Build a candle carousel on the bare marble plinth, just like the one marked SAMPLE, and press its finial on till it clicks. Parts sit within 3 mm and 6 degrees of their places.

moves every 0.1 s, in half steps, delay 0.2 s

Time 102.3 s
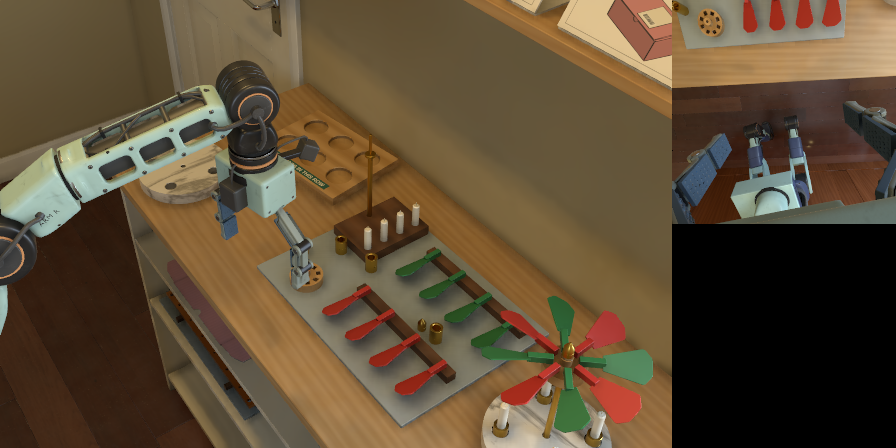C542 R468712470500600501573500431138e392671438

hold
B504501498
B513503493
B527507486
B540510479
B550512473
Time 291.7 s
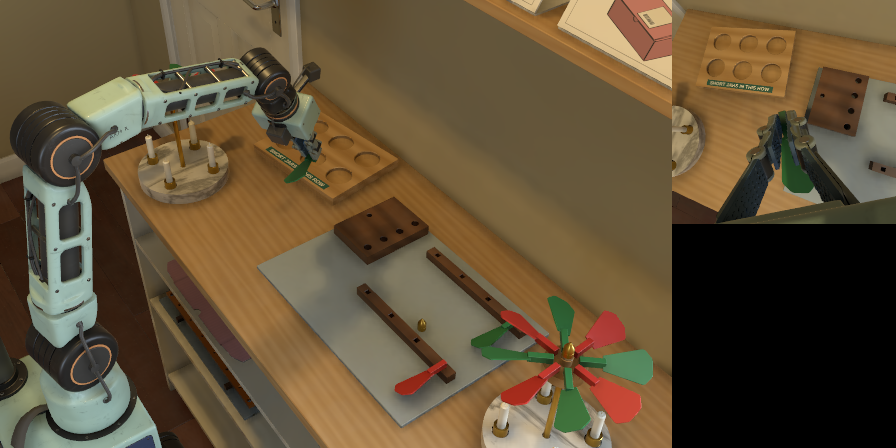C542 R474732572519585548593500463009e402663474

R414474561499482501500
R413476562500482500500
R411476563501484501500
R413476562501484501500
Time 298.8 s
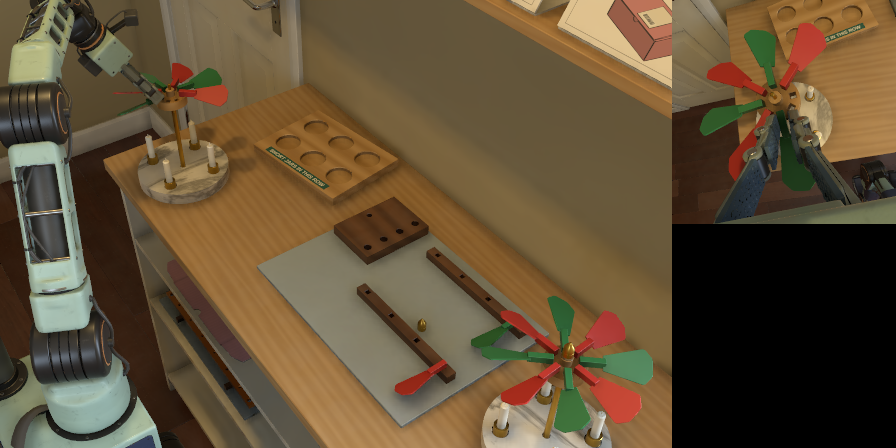C542 R399732612540586532561502421015e385671503

R506460497
R517462492
R540468481
R566474467
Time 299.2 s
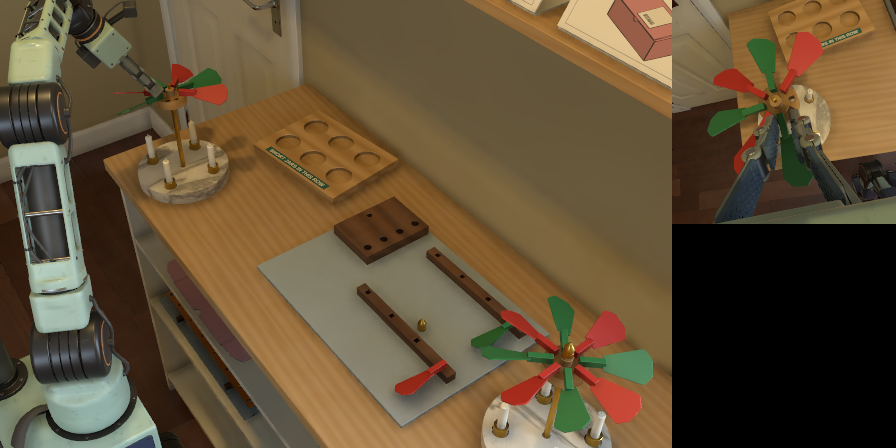C542 R400725612539586533561502421022e386671502

R580488456
R587500449500502500500
R589510445
R592518442
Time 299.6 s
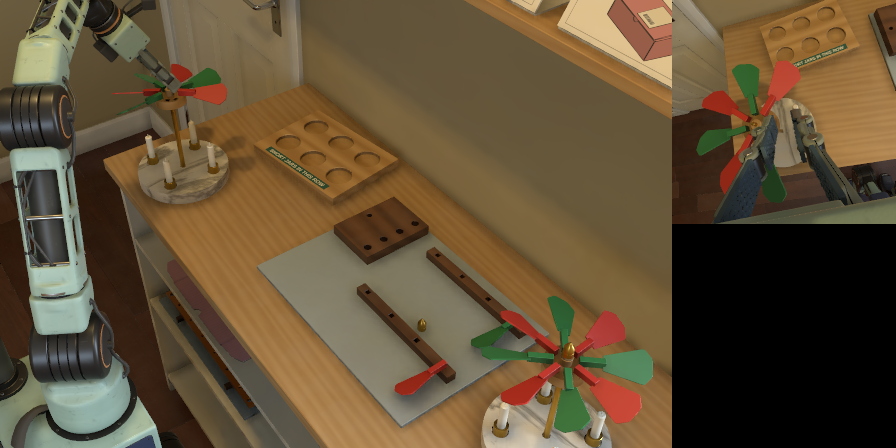C542 R417721603540586533561502421022e391667493

R589522442
R586522442
R586524442499502499500
R586526442
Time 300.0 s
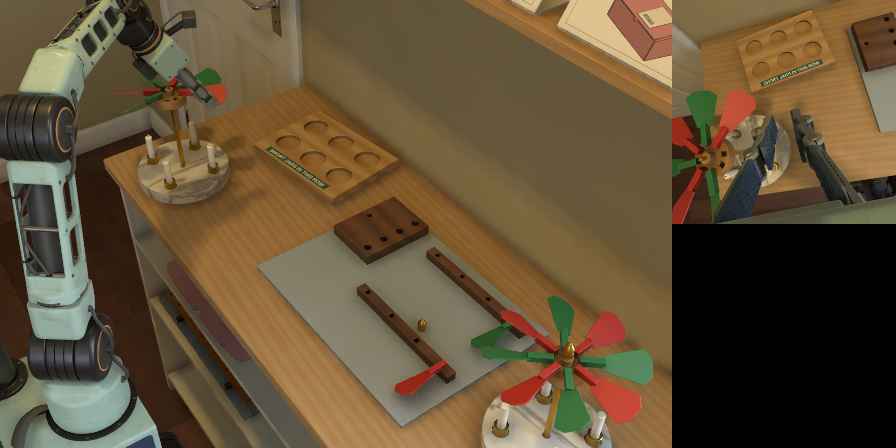C542 R437725591540586533561502420022e394663481

R585530441
R582528438
R580528436
R579530432500502500500
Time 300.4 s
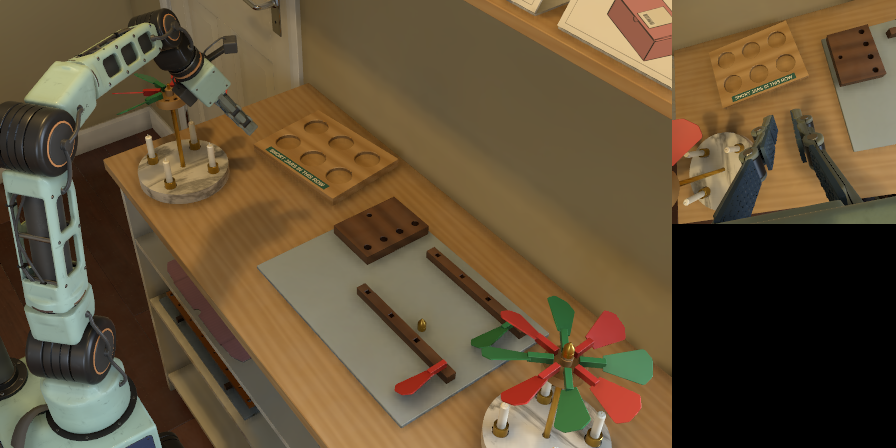C542 R456731578541585532560501420022e395662474

R576528429
R572528428
R571530426499502499500
R571530424
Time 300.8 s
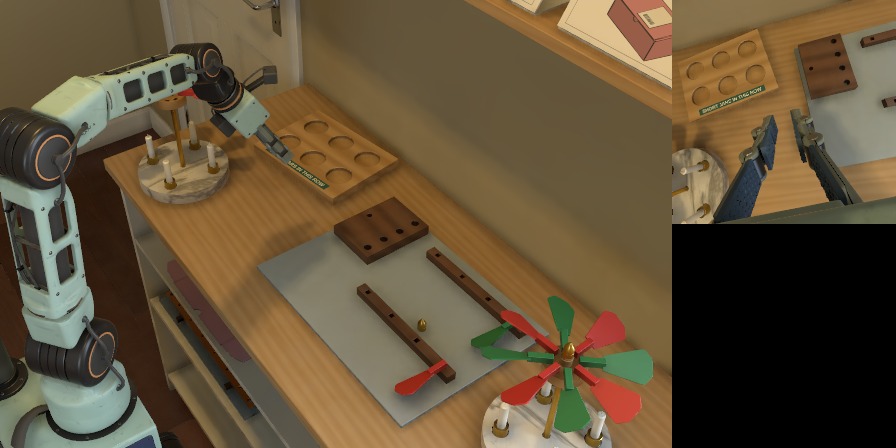C542 R471737564541585532560502420022e396662468

R567528422
R564528419
R562528418
R562530418501502499500
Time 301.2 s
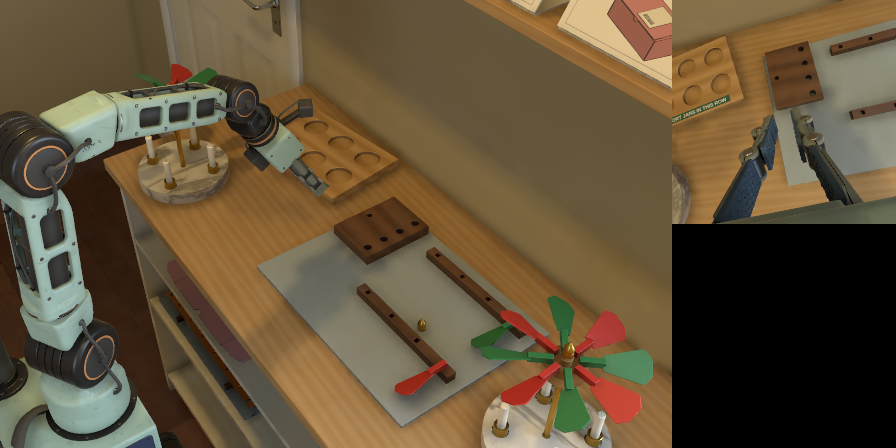C542 R486743548542585532559501419022e396662466

R560528418
R558530413
R557530412
R554528415
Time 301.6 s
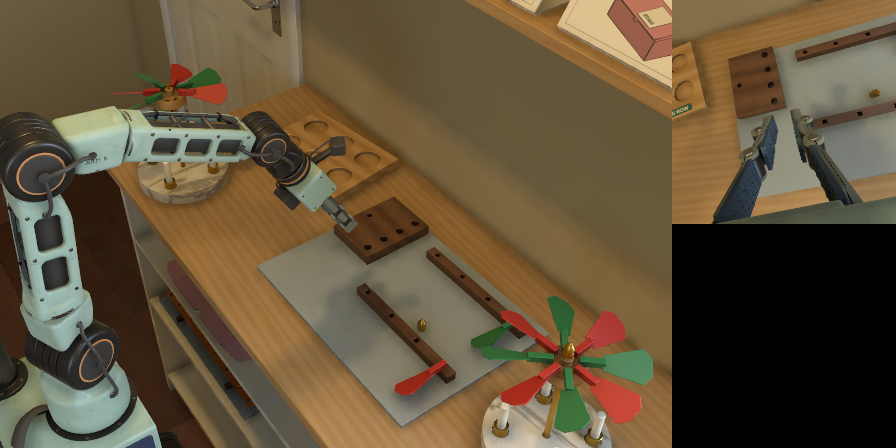C542 R500750529542585532558502419022e399662466

R554528412499502499500
R555530411
R555530411
R557530412e548510526
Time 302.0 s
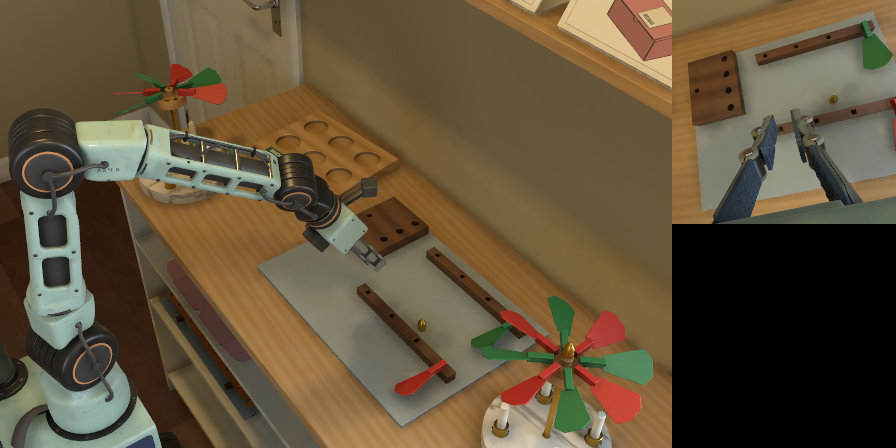C542 R512756510543585532558501418022e405663469

R555530413e555514525
R554534415500500497500
R553534416
R550534425
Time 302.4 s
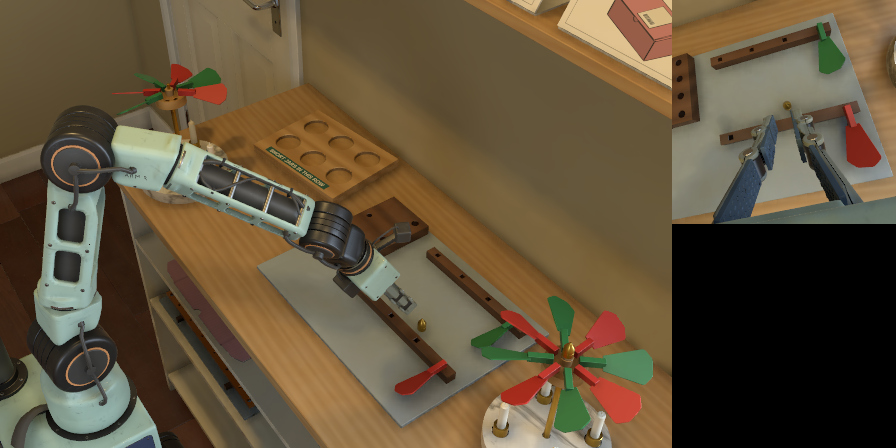C542 R525763491543585532558501418022e417666474

R539530443
R528524460
R513512479499502499500
hold
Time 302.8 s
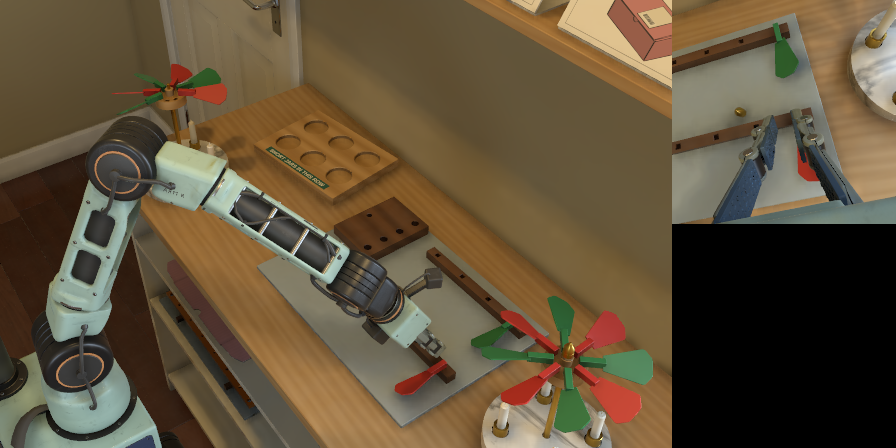C542 R534770476544584532558501418022e429670474

hold
hold
hold
R500514500
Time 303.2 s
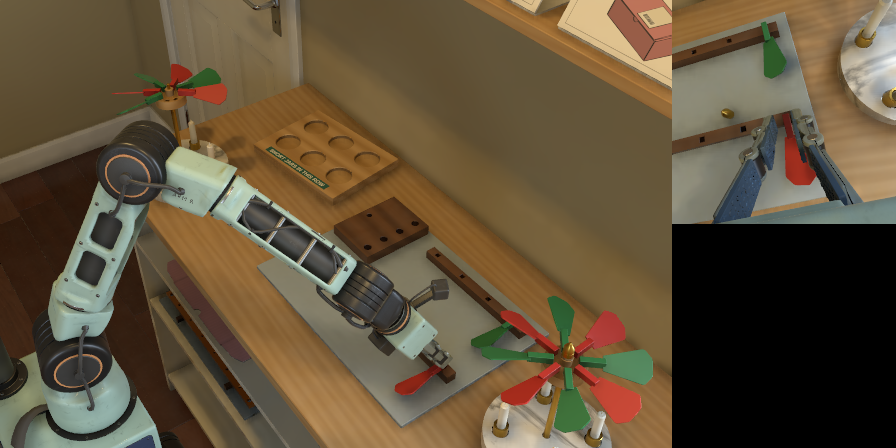C542 R535771475544584531557500418022e430671474

R500526500
R503532500497500500500
R500526500
R500514500
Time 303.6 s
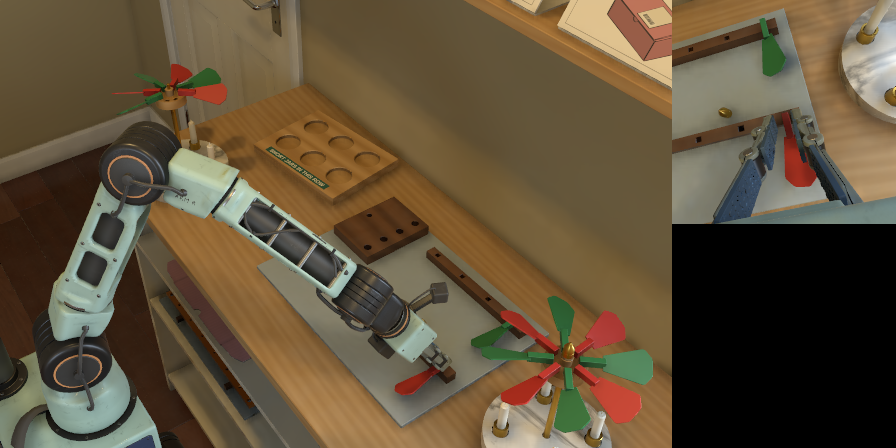C542 R535775475544584531557500418022e432672474

hold
R500500500
R500500500500500500478
hold
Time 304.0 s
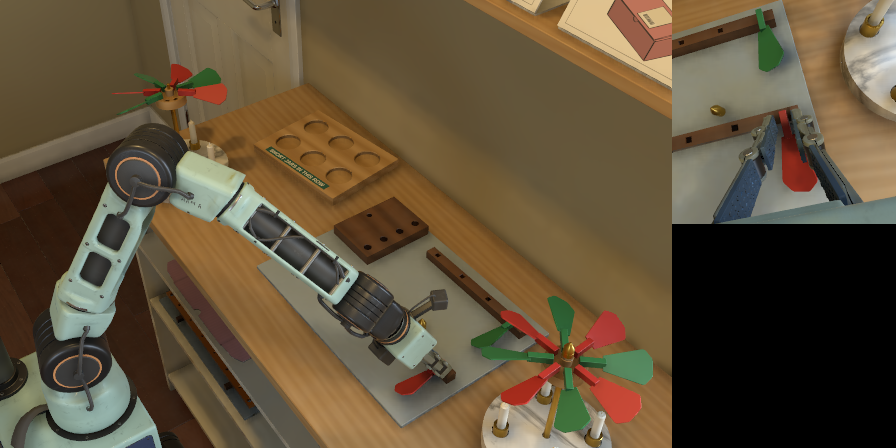C542 R535777475544584530557499418022e432672474

hold
hold
hold
hold
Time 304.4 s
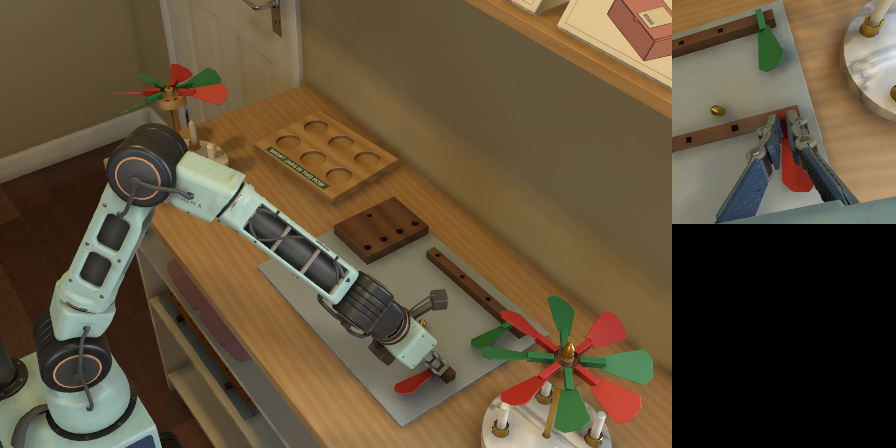C542 R535777475544584530557499418009e432672474

hold
hold
R500484500
R499468501
R496460507500498500500
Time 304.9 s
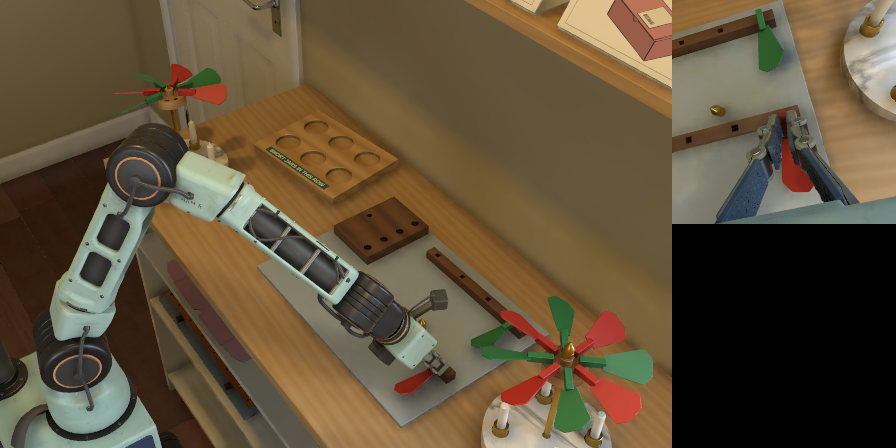C542 R536776475544584530557499418009e432672474

R490462518500496500500
R475462541500494500500
R459458561500492500500
R449456577500490500500
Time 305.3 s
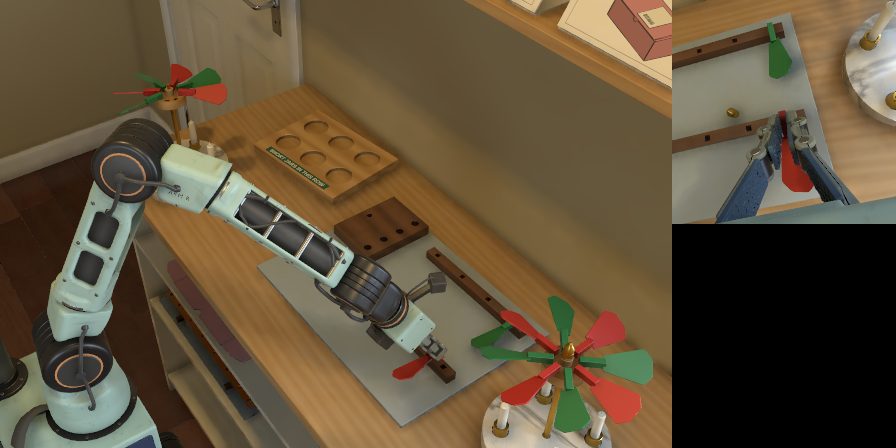C542 R533768479544584531559499419009e425669474

R446458582499488501500
R445460587500486503500
R445462587500484503500
R445464587501484501500
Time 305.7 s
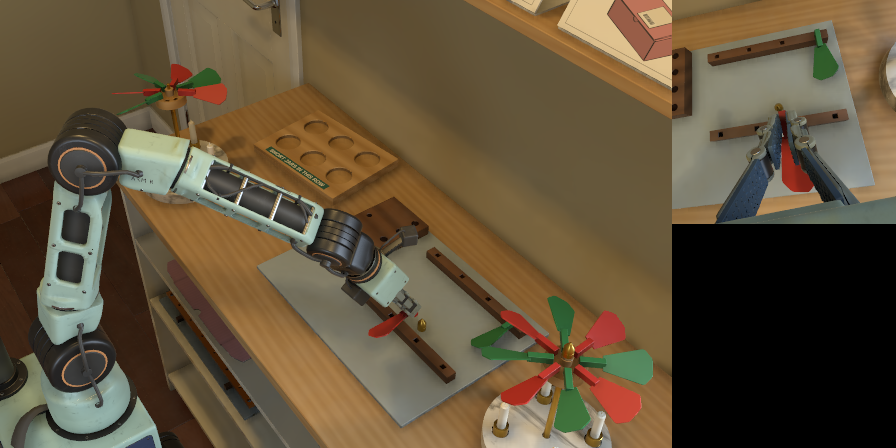C542 R519757499540585535567499426009e412664471

R443464585501484501500
R440464585500484503500
R440462585499484501500
R440464585500482500500
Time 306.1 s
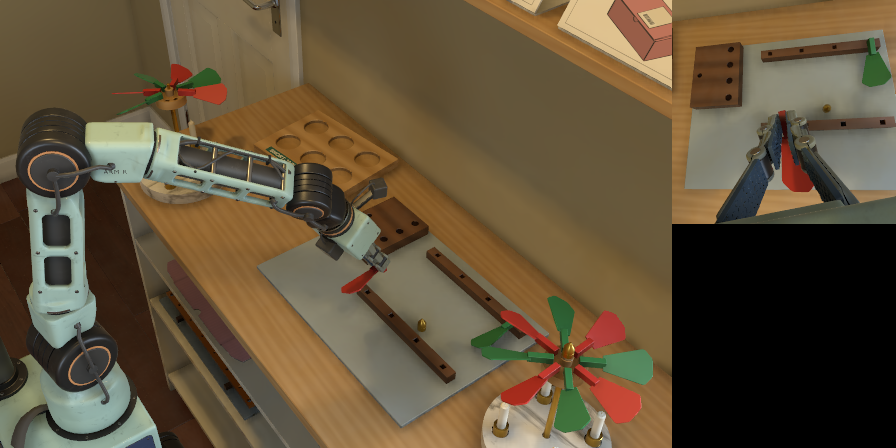C542 R508750516536585539574499433009e403662467

R440464585501482501500
R439466584500482503500
R439466584500482503500
R436464584501480501500
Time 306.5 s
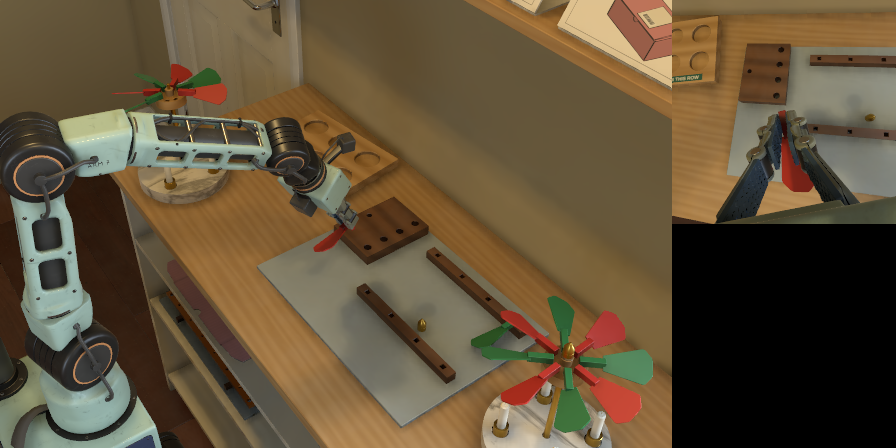C542 R493741536529586543583499445009e398661465

R435466582501480501500
R433468581500482500500
R430470584500482500500
R428472581500482503500
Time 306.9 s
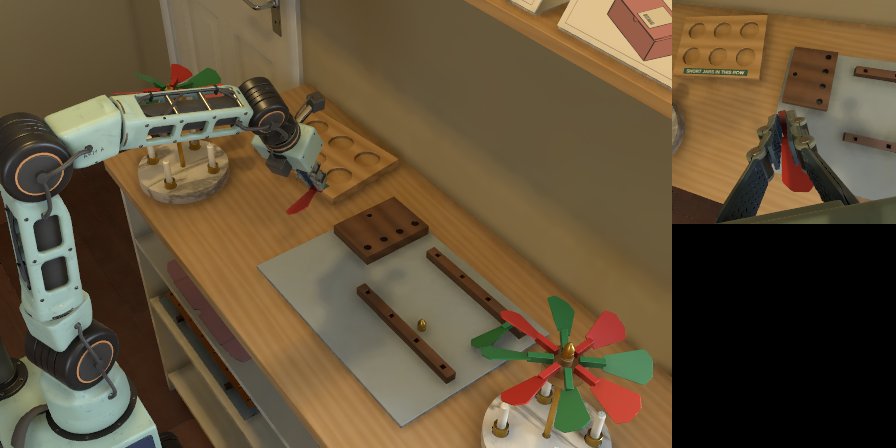C542 R478734554523586546590499456009e396661465

R428474578500482503500
R428476578501482501500
R425476578501482501500
R424478573501484501500
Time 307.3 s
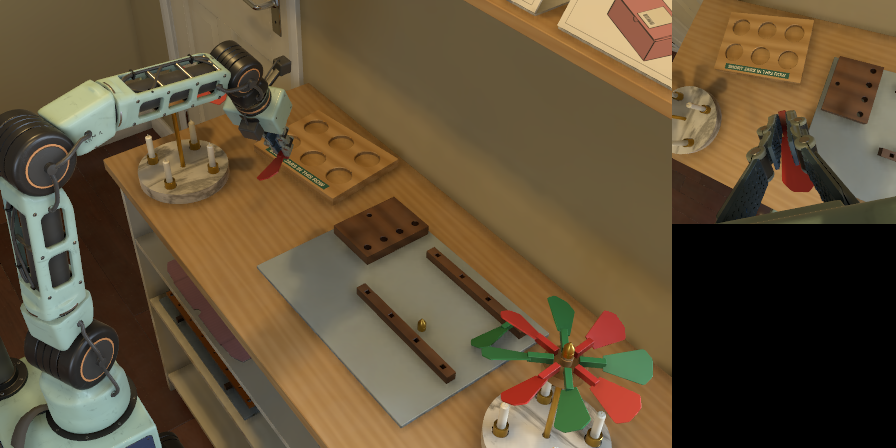C542 R464729569516586548595500467009e397662469

R421480573501484501500
R418482573500484500500
R421484573500484500500
R419484575501486501500
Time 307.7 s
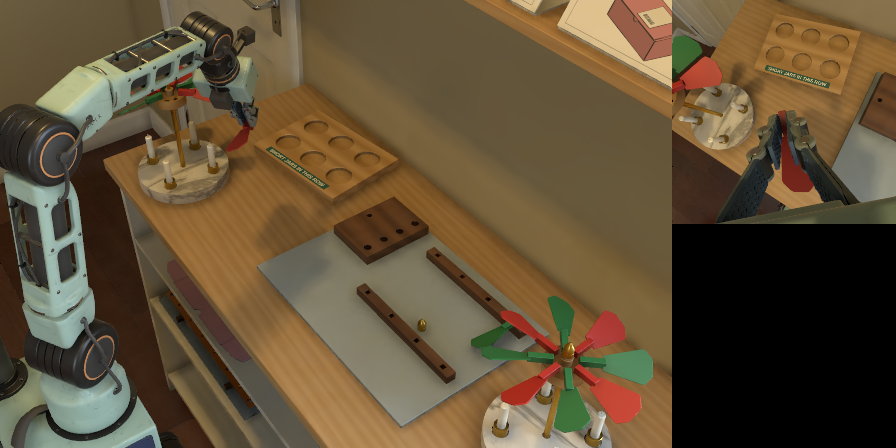C542 R447724585510586549598501479009e397662474

R419486572501486501500e496508542
R421488571501488501500
R422492569501490501500
R442498555500492500500
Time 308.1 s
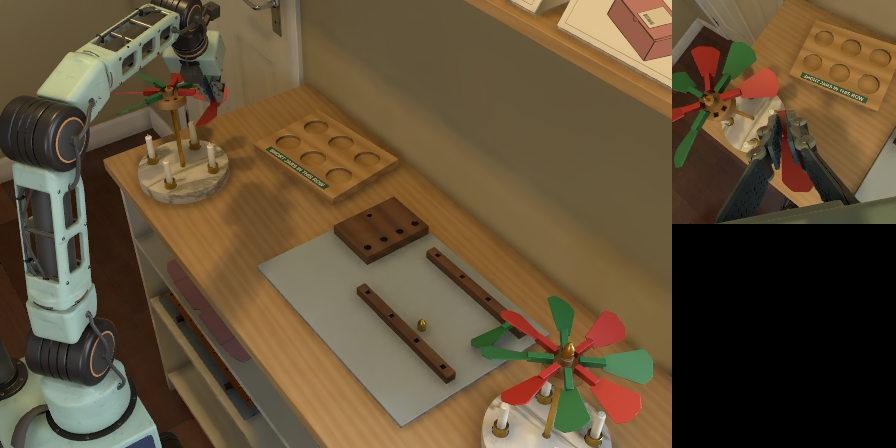C542 R429721601504587550599501489009e397664483

R461502537500494500500
R480502519
hold
hold
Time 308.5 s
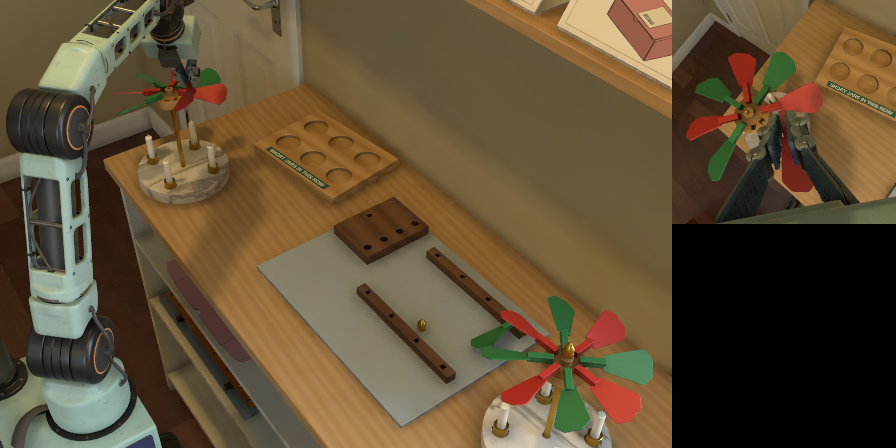C542 R419721610502587550600501493009e397666490

hold
R482500501499500499500
R462500504496502499500
R445502506493502498500
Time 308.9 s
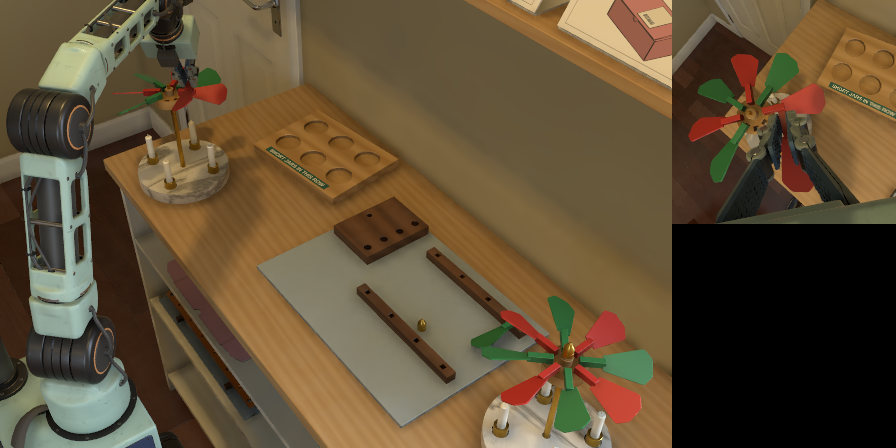C542 R417721610502587549600501493009e397666490

R442506506492502497500
R455518505
R474526502
R492518500
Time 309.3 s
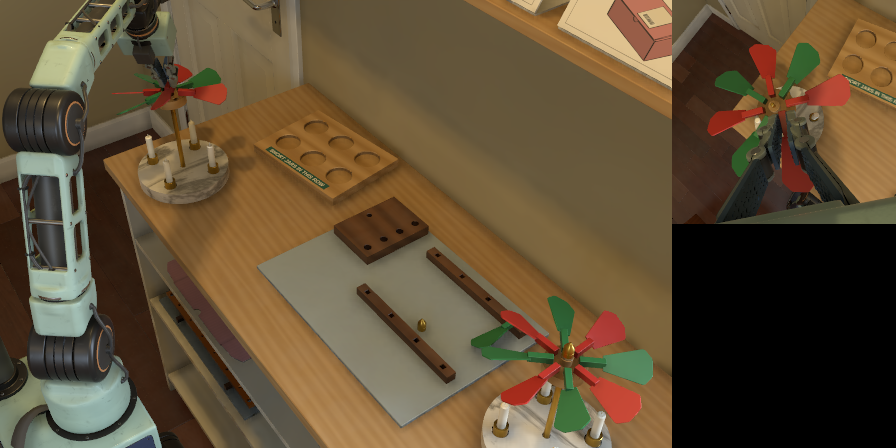C542 R406724611505589545600499492009e394666492

R499506499
hold
hold
hold
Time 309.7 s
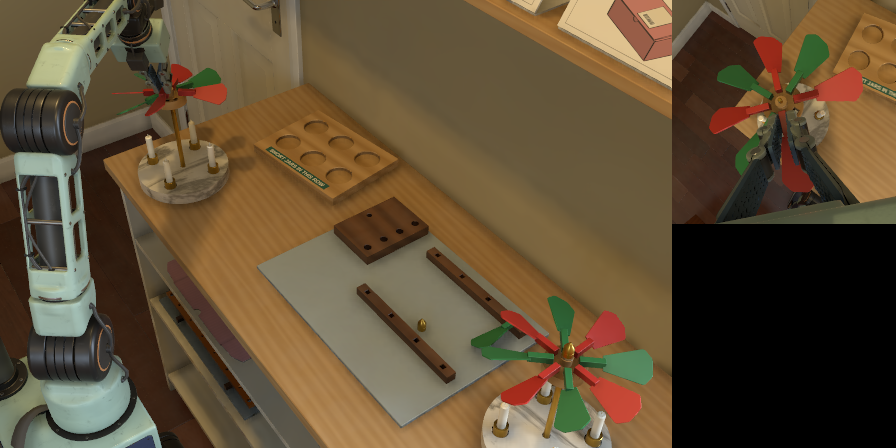C542 R406726611504589545600500492009e393666492

R500504500
R500510500
R500512500
R500512500
R500512500
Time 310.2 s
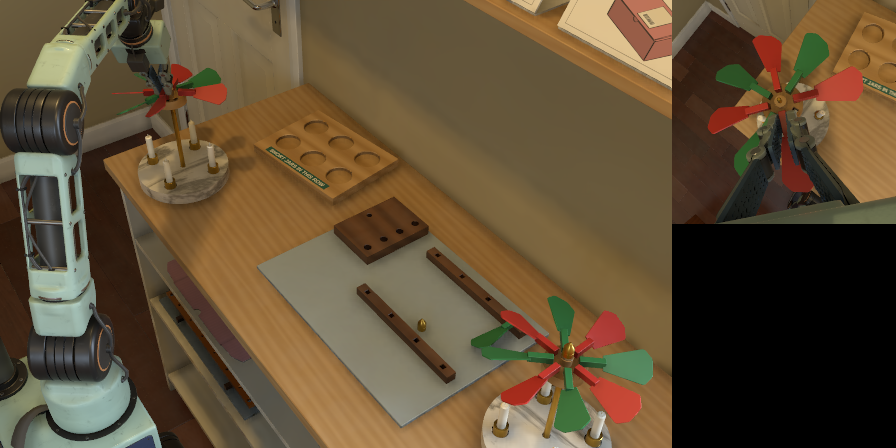C542 R406727611504589545600500492009e393666492

R500516500
R500512500
R500510497
R500508500
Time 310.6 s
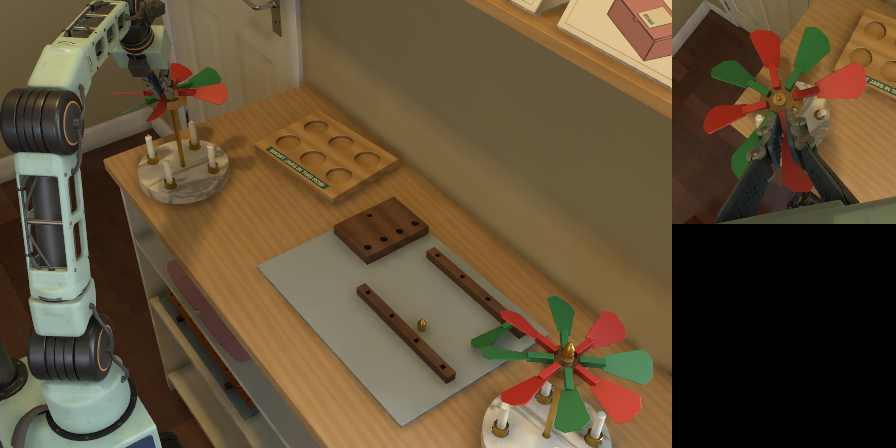C542 R406730611504589545600499492009e393666492

R500504500
hold
hold
hold
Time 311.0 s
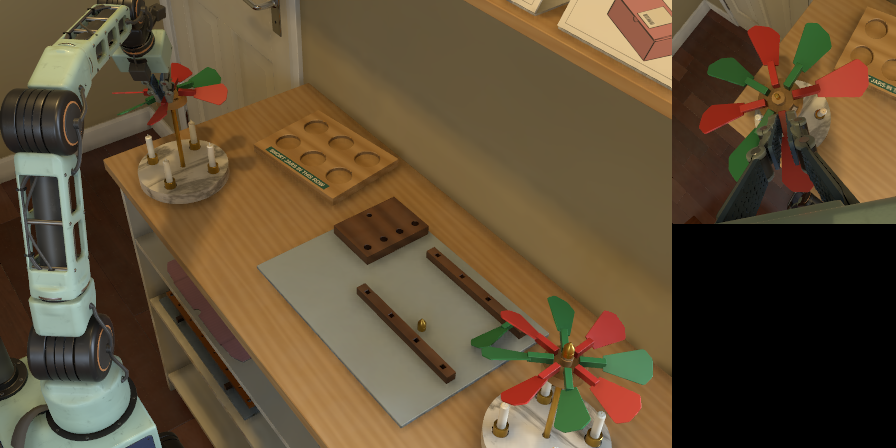C542 R406731611504589545600499492009e393666491

R499500501500506500500
R497500500500512500500
R494500500501518499500
R492500500501524499500
R489500500503530500500
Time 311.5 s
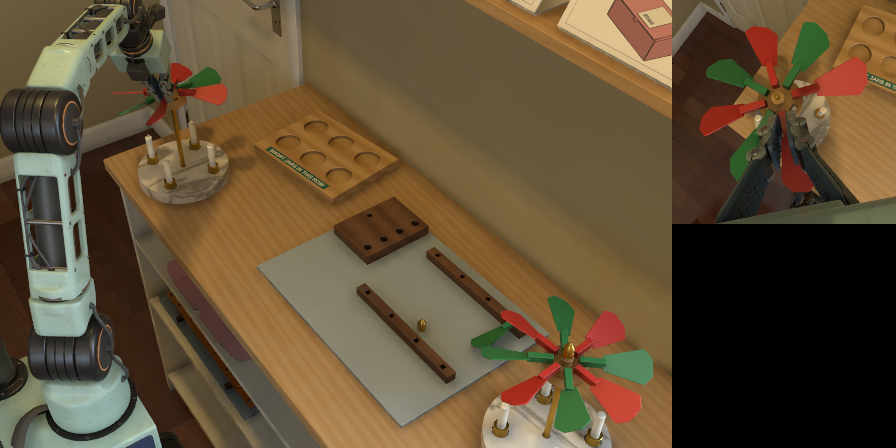C542 R405731611507589545599499486009e392666491

R489500500503532500500
R490500501503534500500
R489500503503536500500
R489500503503536500500
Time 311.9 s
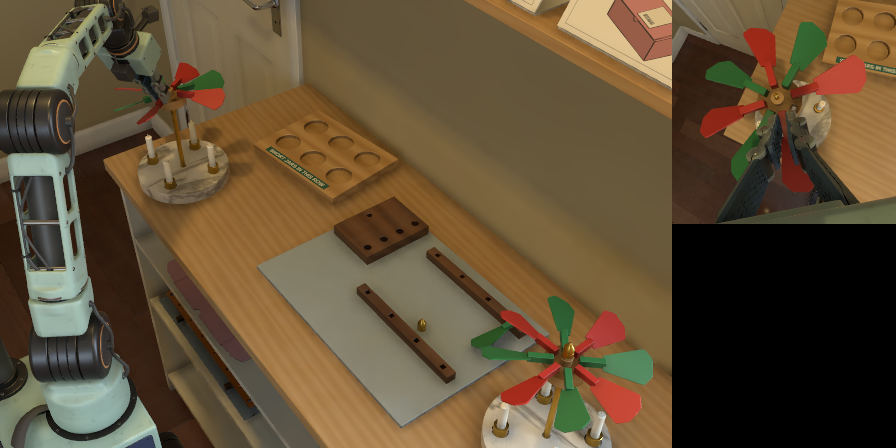C542 R403731611519588543592500460009e389667492

R489500503503536497500
R491502505501536499500
R491502505503536500500
R493500504503532500500
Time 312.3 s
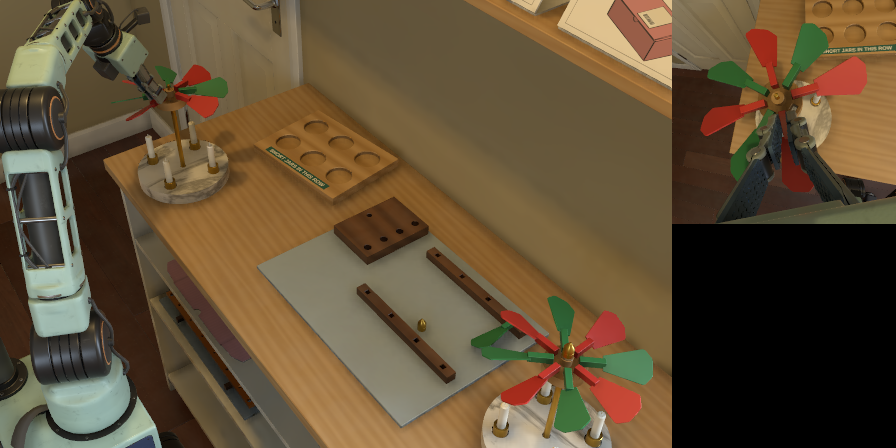C542 R401731611529587539580500440009e385669497

R493500504503526500500
R494500506503520500500
R497502503501514499500
hold
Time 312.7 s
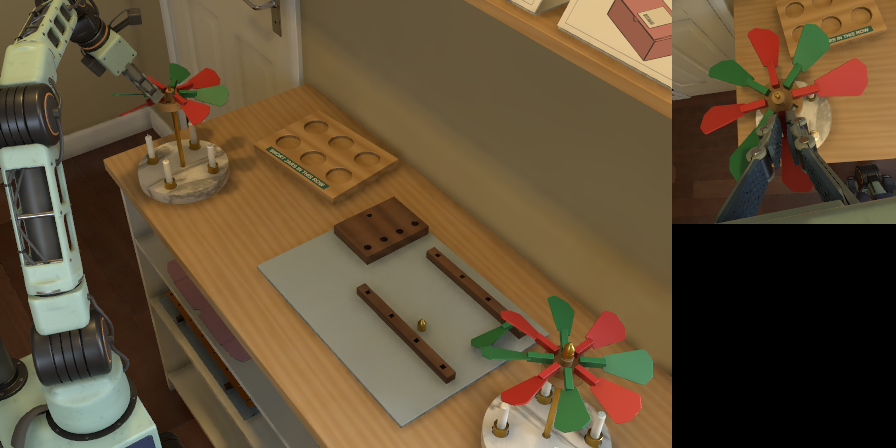C542 R399731612537587533565502424009e382671502

hold
hold
R500500500500500500510
R500500500500500500506
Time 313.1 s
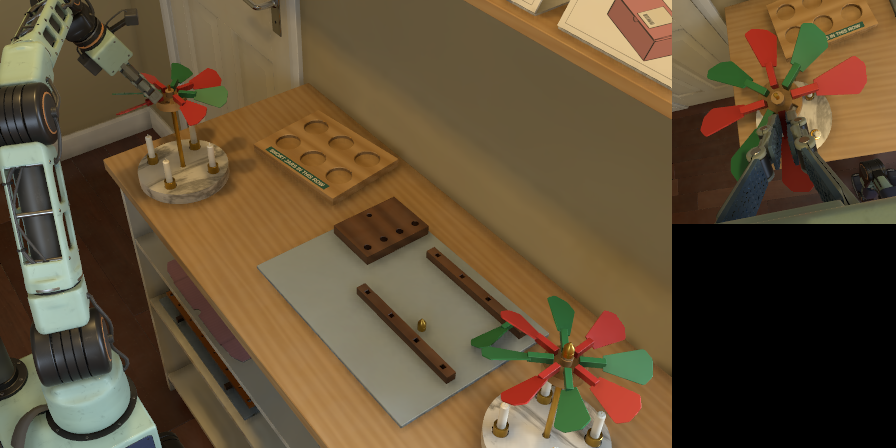C542 R399732612539586532561501421009e381672503

hold
hold
hold
hold
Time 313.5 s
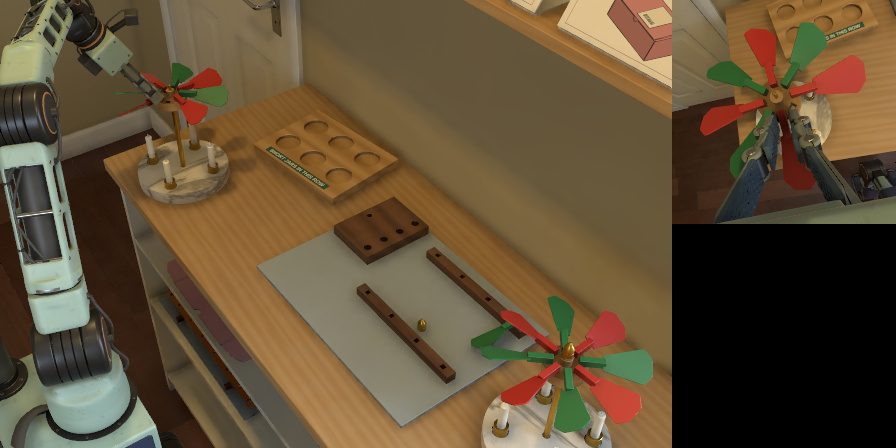C542 R399732612539586532561501421015e381672503

R500484500
R500470500
R500476500
Re513500504
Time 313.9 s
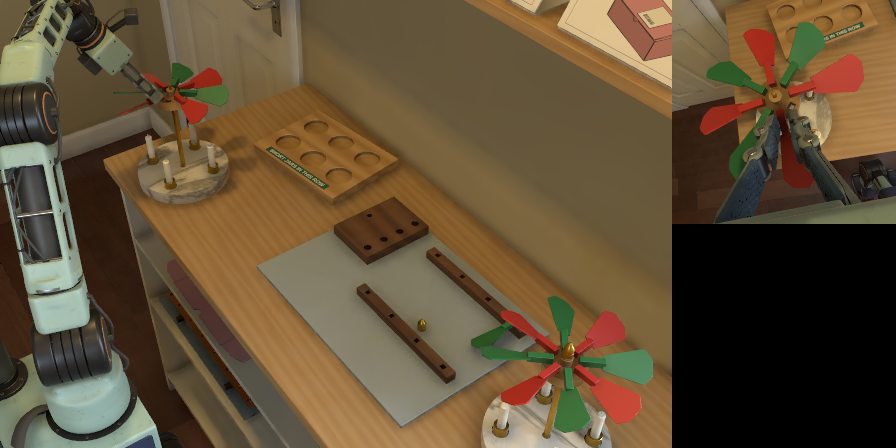C542 R399728612539586532561502421015e381672503

hold
Re520500503
R499498499500500500507e523500503
R506490497e517498500
